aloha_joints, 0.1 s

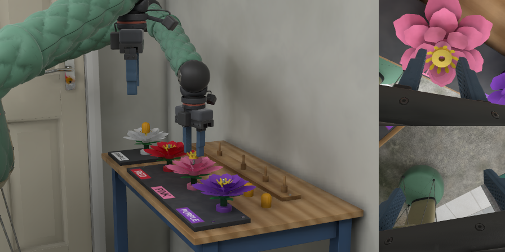R joints 115 72 -85 125 -67 108 -123, 547 -372 362, 0 0 -100, 0 -100 0, 110. L joints 111 25 -113 108 105 -72 115, 693 -22 123, -1 1 -100, 61 -79 -1, 42. Torso joints 542. Camera 612 -1721 565, 4 98 -21, 100 -4 -1
[1.945, 0.431, -1.966, 1.891, 1.830, -1.260, 2.013, 0.38, 2.015, 1.250, -1.490, 2.175, -1.161, 1.894, -2.144, 1.00, 0.542]

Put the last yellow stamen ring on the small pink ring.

[1.938, 0.430, -1.969, 1.892, 1.823, -1.255, 2.016, 0.31, 2.015, 1.250, -1.490, 2.175, -1.161, 1.894, -2.144, 1.00, 0.542]
